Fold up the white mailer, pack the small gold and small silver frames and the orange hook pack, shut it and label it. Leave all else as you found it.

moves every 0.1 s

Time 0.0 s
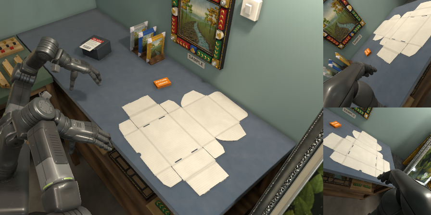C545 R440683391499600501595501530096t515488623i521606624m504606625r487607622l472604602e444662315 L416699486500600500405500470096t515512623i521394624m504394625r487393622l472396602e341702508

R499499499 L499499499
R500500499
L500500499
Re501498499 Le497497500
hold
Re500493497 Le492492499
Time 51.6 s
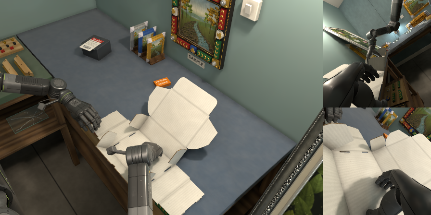C545 R484728405501600501524499597065t515507624i521587625m504587625r488587622l472589609e482690304 L423728448544582464437557553057t514489624i521418625m504417625r488417622l472414609e323668457

L521515518e524532492
L523495517501500502500e520515498
L517474508504500505500e507492506
Rt504509500 L511459498507500508500e496474512
L509454491508500510500e494468514
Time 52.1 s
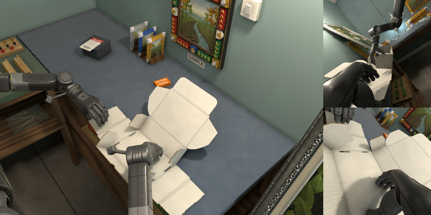C545 R484728405501600501524499597065t515506624i521587625m504587625r488587622l472589609e481689304 L430720452538587468434550556058t515490624i521418625m504417625r488417622l472414609e329672457

L513455487509500511500t501499500
L518457484509500511500
L523461481509500511500
L526465478508499511500t500498500
L530470476508499510500
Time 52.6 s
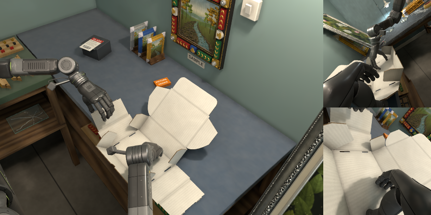C545 R484728405501600501524499597065t515507624i521587625m504587625r488587622l472589609e482689304 L438702444522596482426529561058t516490624i521418625m504417625r488417622l472414609e334661463

L532474474508500509500
L535478472506500508500t499498500e543490507
L536483472503500505500e543492504
L533492474501502501500
L527504477498506498500t499498500
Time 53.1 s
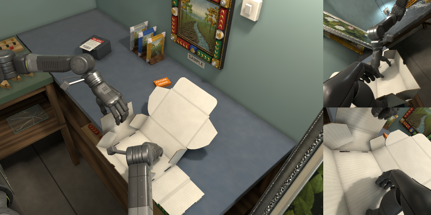C545 R484728405501600501524499597065t515507624i521587625m504587625r488587622l472589609e481689304 L453694432514598488426518564058t515490624i521418625m504417625r488417622l472414609e353657466

L522512479497507497500
L521515479496506497500t499497500
L520515478497503497500
L520516478t500498500
L518519480498500498500
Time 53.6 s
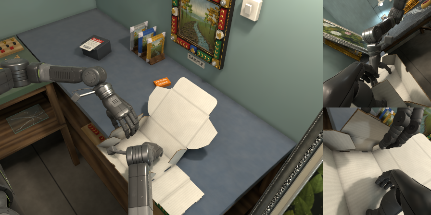C545 R484728405501600501524499597065t515507624i521587625m504587625r488587622l472589609e481689304 L463701421517597483431524568056t514488624i521418625m504417625r488417622l472414609e364664463

L516522483497500496500t501499500
L509526490492500492500
L499530500486500486500t501500500
L494528506486500485500
L494520507491500490500
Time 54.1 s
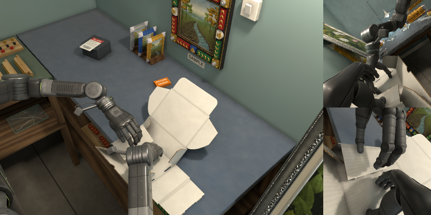C545 R484728405501600501524499597065t515507624i521587625m504587625r488587622l472589609e481689304 L465711418530590470436543564051t514483624i521418625m504417625r488417622l472414609e361676457

L498502503501500501500t501507501e498496503
Rt503508501 L499486502511500512500t501511501e512469515
L496475508515500515500t501513501e513458519
L487472518512499512500t502512500e501464516
L478479526506499507500t501509500e485477512
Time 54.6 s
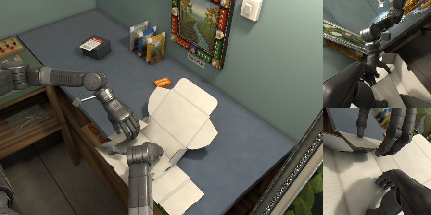C545 R484728405500600501524499597065t516507625i521587625m504587625r488587622l472589609e482689304 L462704423518597483431525568060t516492624i521418625m504417625r488417622l472414609e363666462

L473486532e474487509
R500498497 L471495535e470493506
R502475495 L470503536t500497500e468497503
R507452492503501500500 L476493529t499495500e474493503
R513437487503503501500t499496499 L484466517t499495500e485483505
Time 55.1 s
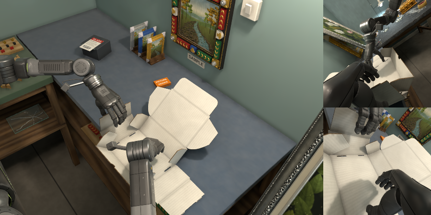C545 R486717404500600502525498597057t518515625i521587625m504587625r488587622l472589609e484687303 L449700439517597483431524568060t515492624i521418625m504417625r488417622l472414609e350662465

R517445485502508506500t498493499 L495450499501493502500
R521460488503515513500t497493499 L503456482503483505500t500498500
R523477493503520518500 L509476469503474508500
R524487497504523520500 L512490464503470509500
R521493499504523520500 L513498462503470509500
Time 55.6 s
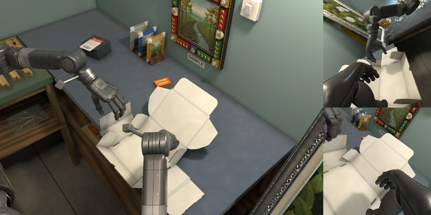C545 R495703400479597510551502586065t515507624i521587625m504587625r488587622l472589609e488682300 L451686429511599492410514542057t515489624i521418625m504417625r488417622l472414609e350652467

R520496500504523520500 L512500461503469509500
R519497500504523520500 L513500462503469508500
R519497500504523520500 L513500463503468508500
R518498499503523519500 L511500471503474506500
R518498499503523519500 L506499483502485503500
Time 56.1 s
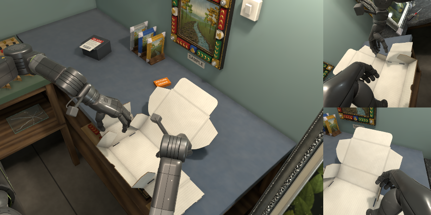C545 R504701401456585529576519562065t515507624i521587625m504587625r488587622l472589609e486684301 L456687413500600500400500498057t515489624i521418625m504417625r488417622l472414609e371650465

R513498499503519515500
R506498500502511509500
hold
hold
hold
hold
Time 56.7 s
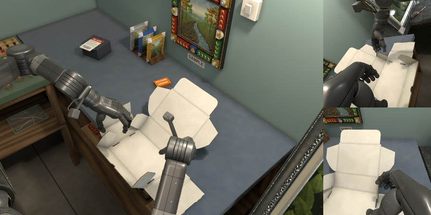C545 R506701401451579537581527552065t515507624i521587625m504587625r488587622l472589609e485685301 L457687413500600500400500496057t515489624i521418625m504417625r488417622l472414609e373650464

hold
L498499499
R498498499 L497499499
hold
hold
hold
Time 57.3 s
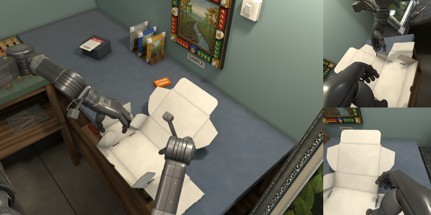C545 R506700401451579537581527552065t515507624i521587625m504587625r488587622l472589609e485685301 L456687413500600500400500496057t515489624i521418625m504417625r488417622l472414609e373650464

R502508502501500497500t500498500i500501500m500501500r500501500l500502500 L496517491500489501500
R504517505503500495500t500493500i500507500m500507500r500507500l500506498 L493534484499478502500
R501522506503500495500t500488500i500512500m500512500r500512500l500509496 L490547477499471503500
R496518505503500496500t500484499i500515500m500516500r500516500l500511495 L492548479499470502500
R491512503501500499500t500487499i500511499m500513500r500510500l500510495 L494554484499476503500
